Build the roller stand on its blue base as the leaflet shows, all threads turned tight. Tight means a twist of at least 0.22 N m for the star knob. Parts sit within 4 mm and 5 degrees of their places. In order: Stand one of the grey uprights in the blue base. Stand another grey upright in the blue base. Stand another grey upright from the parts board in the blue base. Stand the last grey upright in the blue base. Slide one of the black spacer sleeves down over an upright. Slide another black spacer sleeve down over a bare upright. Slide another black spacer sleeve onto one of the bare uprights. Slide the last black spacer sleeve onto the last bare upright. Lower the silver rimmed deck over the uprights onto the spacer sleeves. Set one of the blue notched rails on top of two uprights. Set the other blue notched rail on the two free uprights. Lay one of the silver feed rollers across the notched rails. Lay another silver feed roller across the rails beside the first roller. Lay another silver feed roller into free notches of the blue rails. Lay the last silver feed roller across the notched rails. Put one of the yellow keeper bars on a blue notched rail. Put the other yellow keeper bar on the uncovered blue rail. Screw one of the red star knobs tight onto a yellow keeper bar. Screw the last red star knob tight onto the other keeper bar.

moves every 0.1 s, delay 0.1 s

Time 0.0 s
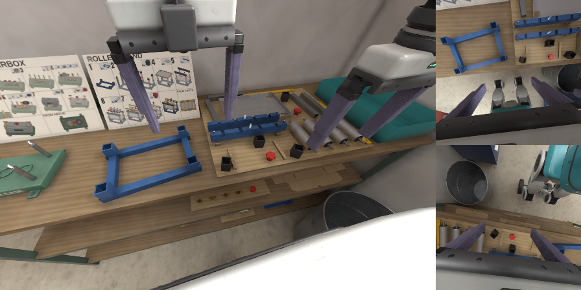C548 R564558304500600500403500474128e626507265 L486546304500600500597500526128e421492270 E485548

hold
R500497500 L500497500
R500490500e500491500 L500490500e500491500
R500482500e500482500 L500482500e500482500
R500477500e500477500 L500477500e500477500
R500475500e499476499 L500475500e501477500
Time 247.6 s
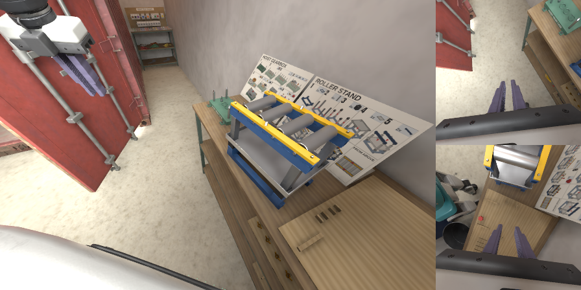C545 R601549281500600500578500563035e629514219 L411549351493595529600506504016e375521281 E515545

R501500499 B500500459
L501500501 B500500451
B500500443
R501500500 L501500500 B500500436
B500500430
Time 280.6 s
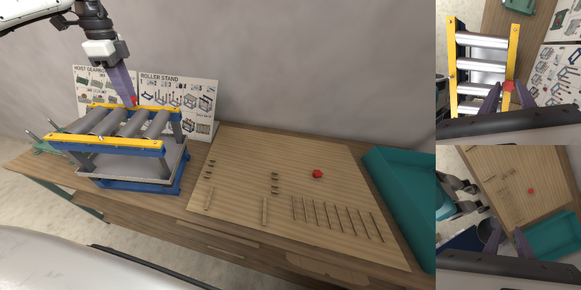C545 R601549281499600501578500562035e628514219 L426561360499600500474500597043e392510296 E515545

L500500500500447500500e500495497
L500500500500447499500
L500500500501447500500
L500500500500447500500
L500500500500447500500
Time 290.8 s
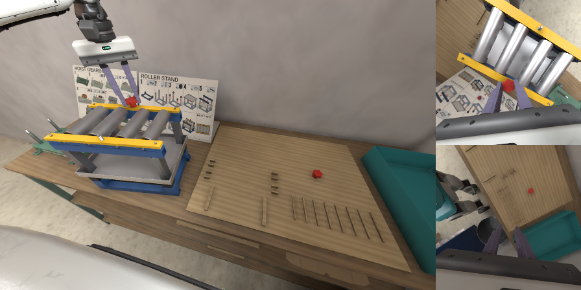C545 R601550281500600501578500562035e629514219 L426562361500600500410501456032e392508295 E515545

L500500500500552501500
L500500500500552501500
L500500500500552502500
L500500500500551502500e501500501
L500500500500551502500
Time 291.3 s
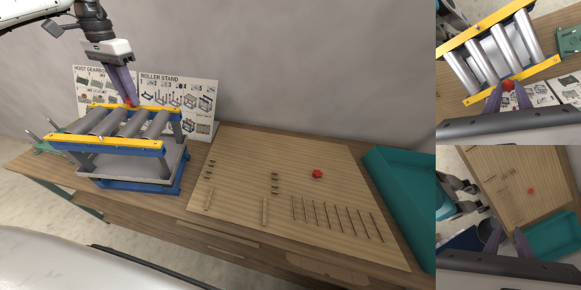C545 R601549281500600501578500562035e629514219 L426562360500600500414500550032e391510295 E515545

L500500500500552502500
L500500500500552502500
L500500500501552501500
L500500500501552501500e499500499
L500500500501552501500
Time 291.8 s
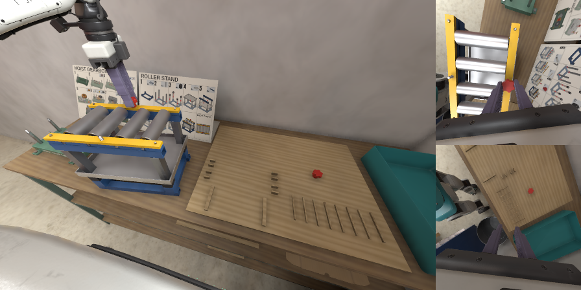C545 R601550281500600501578500563035e629514219 L426562360500600500493500600032e391512296 E515545

L500500500500551501500
L500500500500547501500
L500500500501543501500
L500500500501538501500
L500500500501534501500e499499499
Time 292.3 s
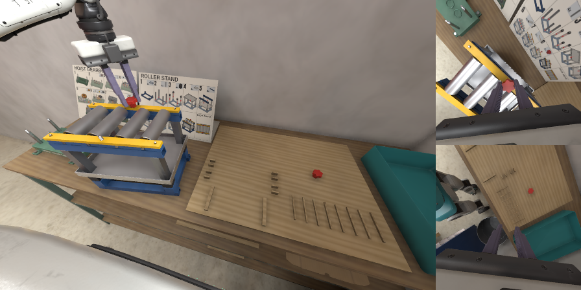C545 R601549281500600501578500562035e629514219 L426562360500600501573500568032e391513296 E515545

L500500500500530501500
L500500500500526500500
L500500500501522500500
L500500500501518500500
L500500500500514500500
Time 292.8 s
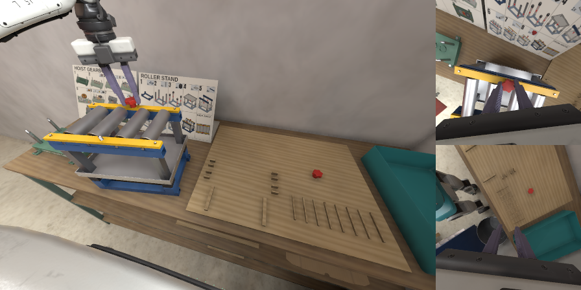C545 R601550281500600501578500563035e628514219 L426562360500600501597500526032e391513296 E515545

L500500500500511500500
hold
hold
L500500500501502500514
hold
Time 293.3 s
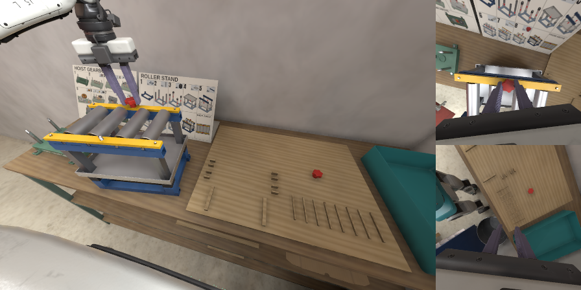C545 R601550281499600501578500562035e629514219 L426562360500600501599500515032e391513297 E515545

hold
hold
hold
hold
R500506505500499500517 L500493500
R500515511500496500500 L500485500
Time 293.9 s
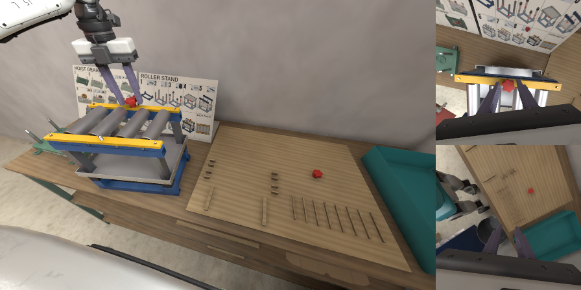C545 R601550281500600501578500562035e629514219 L426562360500600501599500513046e390514296 E515545

R499528521500492500500 L501480500
R499538529500489500500 L502480496
R498544534500486500500 L505485485499500500500
R498547537500484500500 L509490471e489496488
R498548538501484500500e494508527 L513493458e482499483
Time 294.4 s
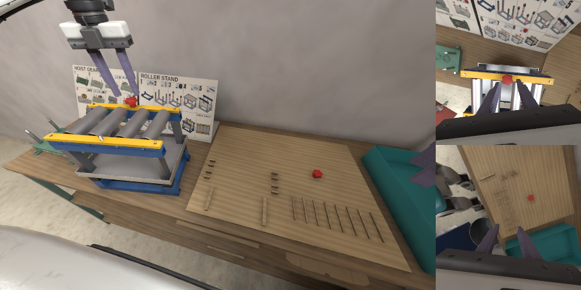C545 R600566294499600500567501574052e628517227 L427553358500600501599500513046e391510296 E515545

R499548538501484500500 L516495449e481502482
R499547538501484500500 L516495448
R498548539501484500500 L515494452498500499500
R498548540501484500500 L511495464
R499547539501484500500 L507497478
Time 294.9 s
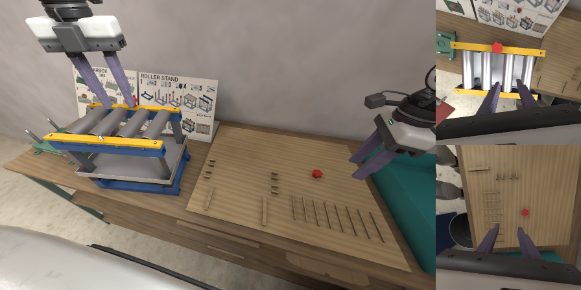C545 R600592315499600499541501591052e623524244 L435550332500600501599500513046e382511287 E515545

R499543535501485500500 L504499489
R499538529502487500500
R499528520502491499500 L500500499499500500500
R500518511501495499500
R500509505501497500500 L500500500
